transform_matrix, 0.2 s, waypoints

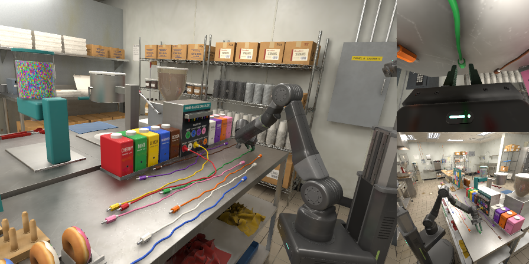R 271 -562 28, -39 -59 -71, 84 -55 0, 27. Base. Camera 508 891 471, 7 -97 -25, -99 -9 7
matrix: 0.387 0.837 -0.386 0.271 0.594 -0.547 -0.590 -0.562 -0.705 -0.001 -0.709 0.028; gripper: 0.027
base: 0.000 0.000 0.000

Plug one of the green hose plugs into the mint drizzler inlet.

matrix: 0.388 0.838 -0.385 0.270 0.594 -0.546 -0.591 -0.562 -0.705 0.001 -0.709 0.017
